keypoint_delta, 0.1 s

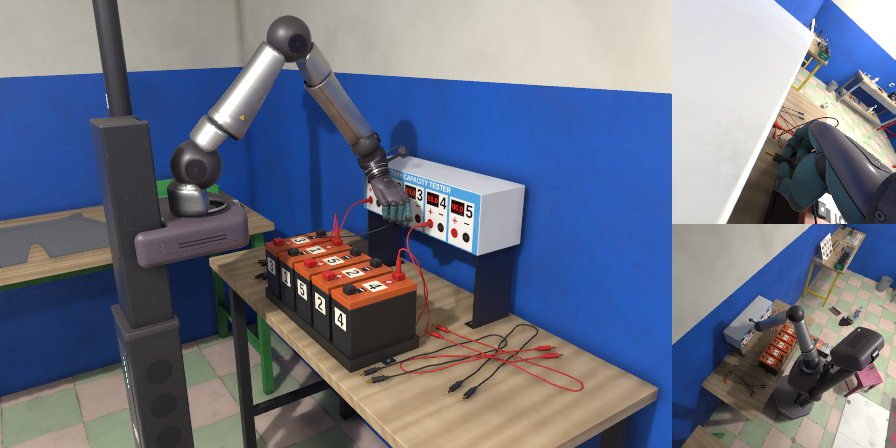R 152 459 1342, 6 100 4, 48 1 -88, 0, tips 18 37 105, 19 56 108, 7 45 63, -10 43 56, -22 42 51. Base. Camera 1502, -1 32 95, 100 2 0

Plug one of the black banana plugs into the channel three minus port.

R520498513500500499499500499t503521486i505478482m500500500r500500500l500500500
